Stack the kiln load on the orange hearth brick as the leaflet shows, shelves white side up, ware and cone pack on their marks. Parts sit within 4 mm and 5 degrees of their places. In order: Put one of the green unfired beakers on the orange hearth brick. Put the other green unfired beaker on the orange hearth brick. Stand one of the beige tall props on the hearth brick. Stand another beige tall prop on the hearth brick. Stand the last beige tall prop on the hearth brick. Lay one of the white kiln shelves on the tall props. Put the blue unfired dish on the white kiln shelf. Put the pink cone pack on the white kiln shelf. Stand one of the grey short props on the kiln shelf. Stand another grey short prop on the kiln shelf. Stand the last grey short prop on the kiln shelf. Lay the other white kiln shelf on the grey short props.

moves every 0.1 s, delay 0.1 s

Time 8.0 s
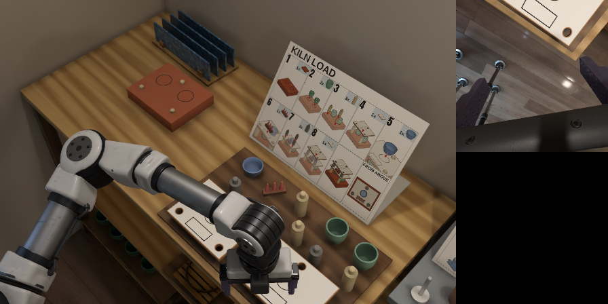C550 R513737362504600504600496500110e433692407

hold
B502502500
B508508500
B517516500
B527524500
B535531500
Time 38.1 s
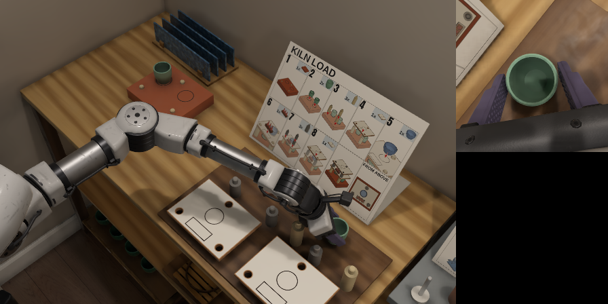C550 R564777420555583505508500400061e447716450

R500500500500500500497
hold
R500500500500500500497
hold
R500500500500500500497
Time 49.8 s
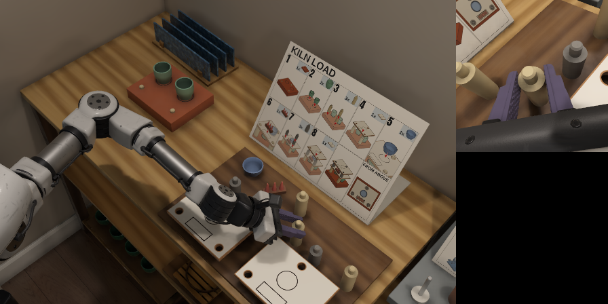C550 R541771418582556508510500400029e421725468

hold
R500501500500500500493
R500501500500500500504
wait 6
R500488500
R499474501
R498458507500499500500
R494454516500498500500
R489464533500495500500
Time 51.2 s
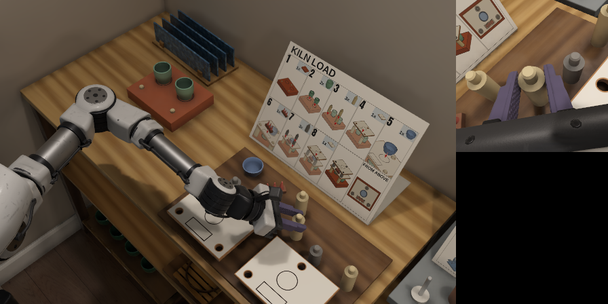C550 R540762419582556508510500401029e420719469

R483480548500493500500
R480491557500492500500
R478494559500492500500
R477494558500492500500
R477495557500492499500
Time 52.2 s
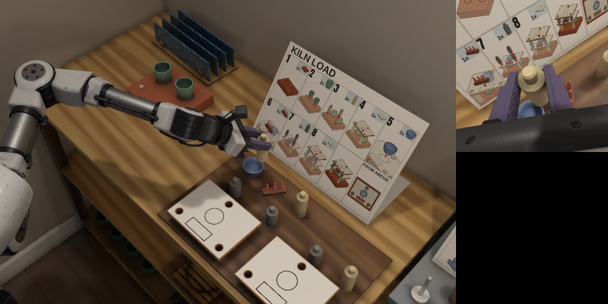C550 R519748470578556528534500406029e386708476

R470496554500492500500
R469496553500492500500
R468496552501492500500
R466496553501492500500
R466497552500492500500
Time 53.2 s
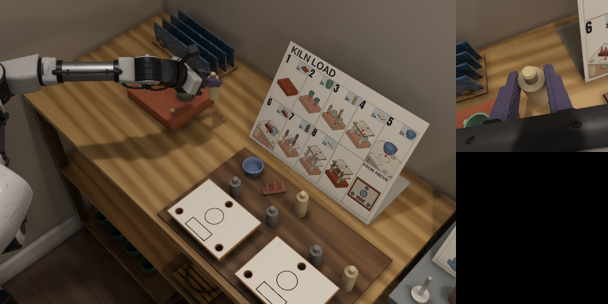C550 R487745523567556549559500419029e360704472

R464502546500492500500e488499496
R468502540500493500500e492498497
R473501533501494500500
R480501525501495500500
R486501517
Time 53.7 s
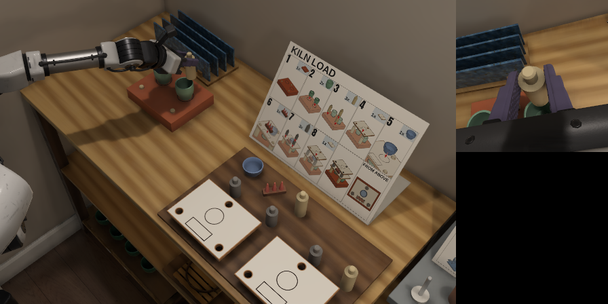C550 R470746545560556557569500427029e354704470

R493501509500498500500
R497500503
hold
hold
hold
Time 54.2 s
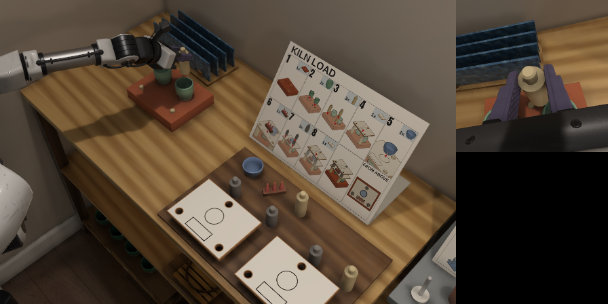C550 R466747549558556559571500430029e353705470

R495504508
R490509515
R489515515
R493519509
R497521504
R499521501
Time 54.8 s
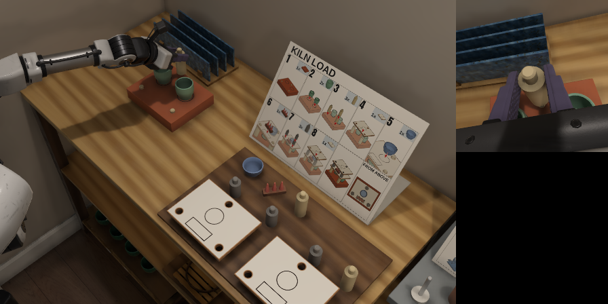C550 R463752554558556559571500430029e353708470

R500520500
R500518500
R501515500
R500511500
hold
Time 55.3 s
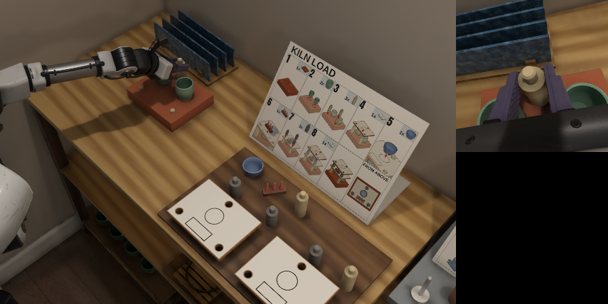C550 R463762555558556559571500430029e353714471

hold
R500501500
hold
hold
R500501500499500500515
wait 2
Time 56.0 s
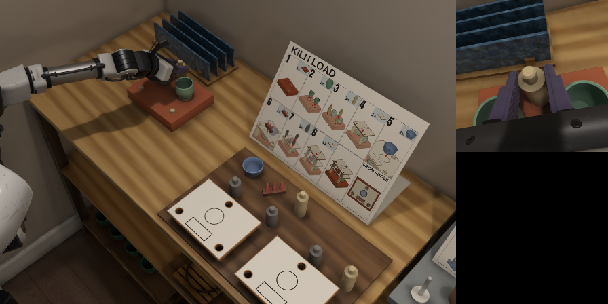C550 R463763555558556559571500430030e353715471

hold
hold
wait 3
R497489496
R494477491
R492464484501501500500
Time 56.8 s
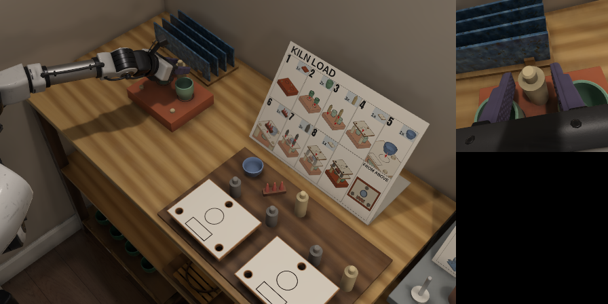C550 R462760554558556559571499430044e353714471

R494461477500502500508e484470490
R507471466500504500500
R521487456500505500500
R531500450500506500500
R533503450500507500500
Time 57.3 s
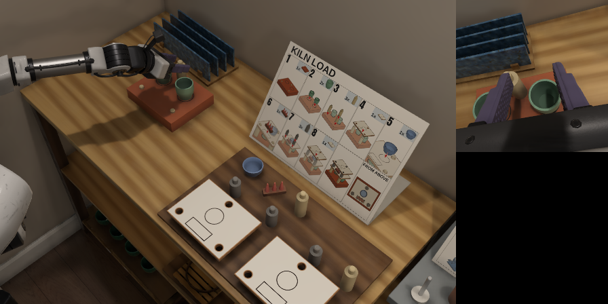C550 R465748538561556556567500426052e347705467

R533504450500507500500
R533503450500507500500
R533503450500507500500
R533503450499507500500
R532504450499507500500
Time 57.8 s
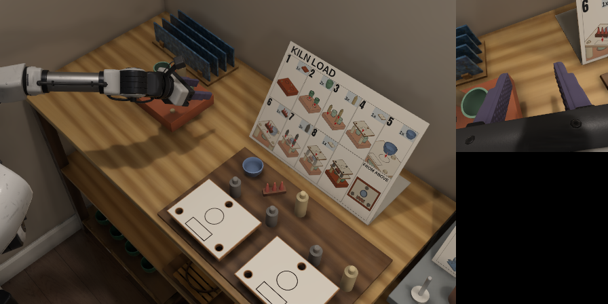C550 R481749513567556548558500419052e351708470

R532503450500507500500
R532503450500507500500
R533503450500507500500
R533504450500507500500
R533503450500507500500
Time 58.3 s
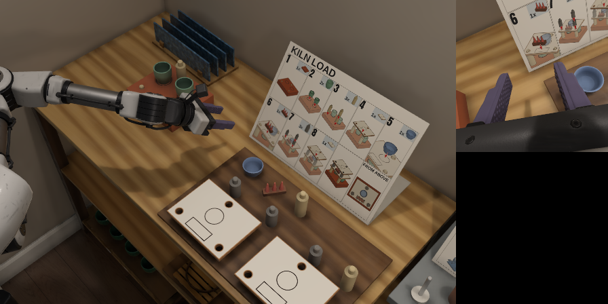C550 R498751487573556540548500412052e363711474

R532503450500507500500
R532503450500507499500
R532504450500507499500
R532504450500507500500
R532503450500507500500
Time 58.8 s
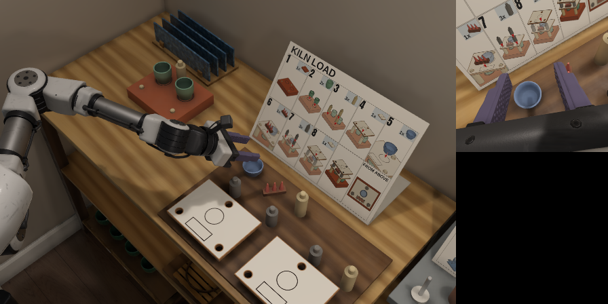C550 R514753462577555531537500407052e381714476

R532503450500507500500
R532503451500507500500
R532503450500507500500
R531503450500507500500
R531503450500507500500
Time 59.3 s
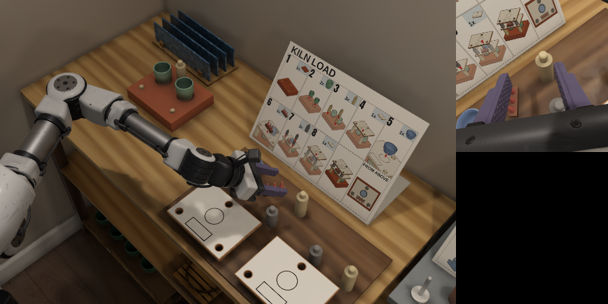C550 R530754437580556521526500403052e404716474

R532503450500507500500
R532503450500506500500
R531503450500506500500
R531503450500507499500
R530503451500507499500
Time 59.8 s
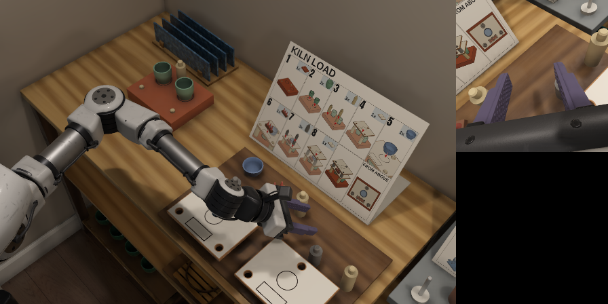C550 R546756412582556512515500401052e427718465

R529503454500507500500
R525503460500506500500
R521502467500505500500
R515502475
R511500483500502500500
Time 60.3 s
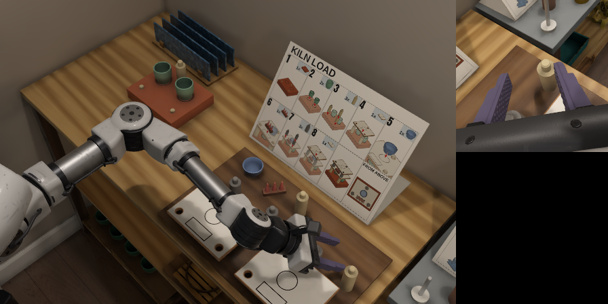C550 R558757391583556504505500400052e444719453

R505500491
hold
R500500500
hold
hold
R504508500
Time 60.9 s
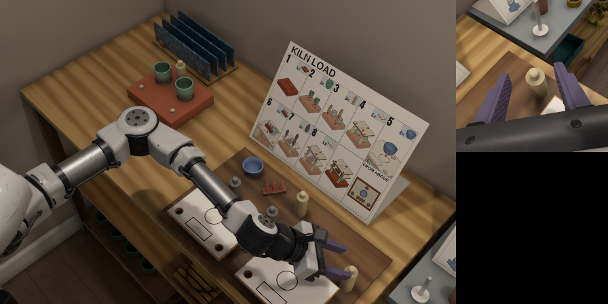C550 R561757388583556503503500400052e447720450

R508516501500500500493
R511524501
R512525501
R510523501
R508518501
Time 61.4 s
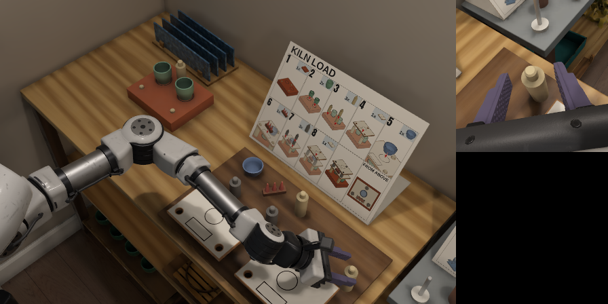C550 R565767388583556503503500400052e449724448

R506514500
R505510500500500500493
R503506500
R501502501500500500497
hold
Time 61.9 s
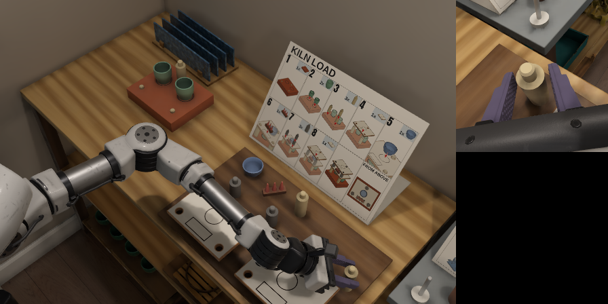C550 R568772388583556503503500400037e450728446

R500500500500500500493
R500500500
R500500500500500500493
hold
hold
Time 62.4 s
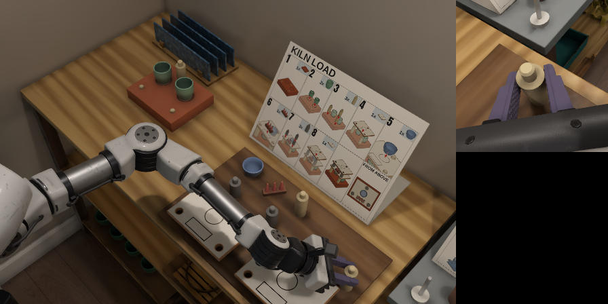C550 R568772388583556503503500400029e450728446

hold
R500488500
R500474500
R500458500e501472502
R499450502e499468504
R493447509500498500500e491466509
R485451519499496500500
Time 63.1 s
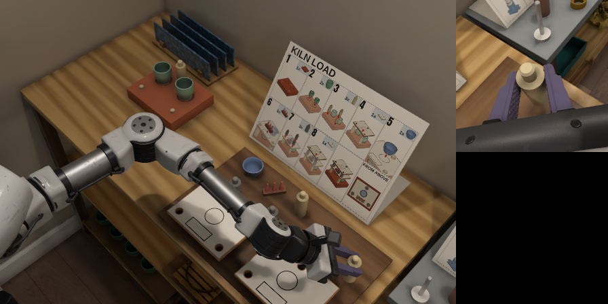C550 R567758389583556503503500400029e450720447

R474471531500494500500
R467485541500493499500
R462499546500492500500
R461503547500491500500
R461505546500491500500
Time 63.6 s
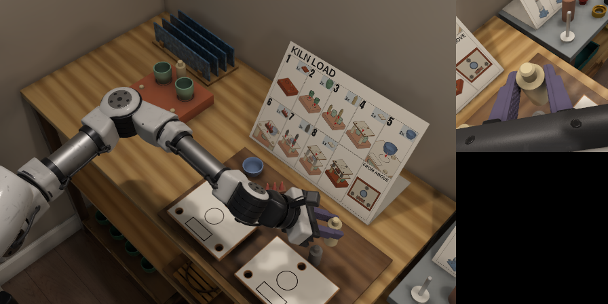C550 R554744404583555511513500401029e437711458

R461505546500491500500
R461504547500491500500
R461504547500491500500
R461504547500491500500e455500517
R461504546500491500500e455499514
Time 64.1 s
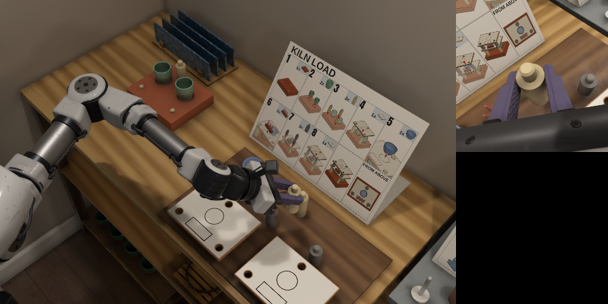C550 R535746428580555523528500404029e416712470

R461504546500491500500e453499512
R461506546500491501500
R461504547500491501500
R461504546500491500500
R461504546500491500500
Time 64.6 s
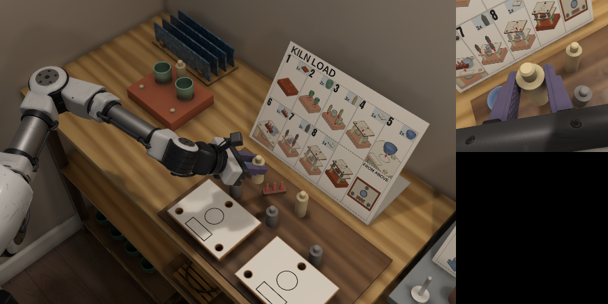C550 R515749451575555535542500409029e392712476

R461504545500492500500
R461503546500492500500
R461504546500491500500
R461504546500491500500
R461504546500491500500
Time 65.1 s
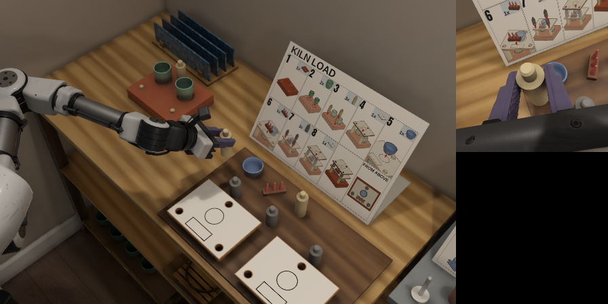C550 R495751474569555546555500417029e368714475

R460503546500491500500
R460504546500491500500
R460504545500491500500
R460504545500491501500
R460503546500491500500
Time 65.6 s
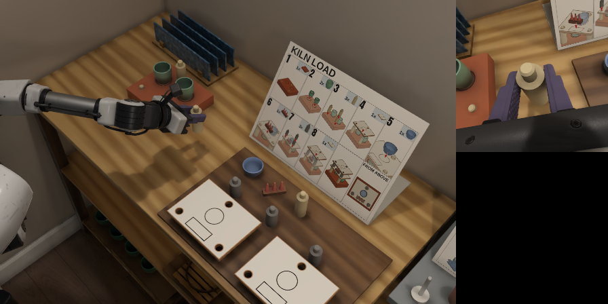C550 R476753497562555556567500426029e349714469

R460503546501491500500
R460504546500491500500
R461504545500491500500
R460504545500491500500
R460504545500492500500
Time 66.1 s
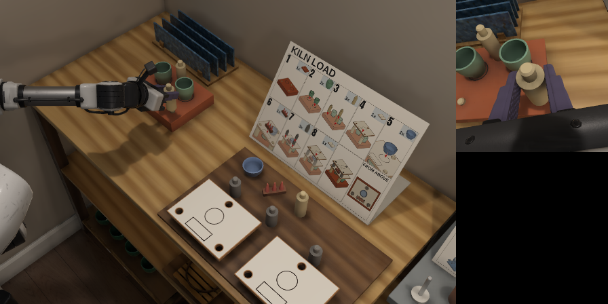C550 R456755521552556565578500437029e337714463

R461503544500492500500
R463503542500492500500
R467503536501493501500
R473503530501494500500
R480502522500495500500
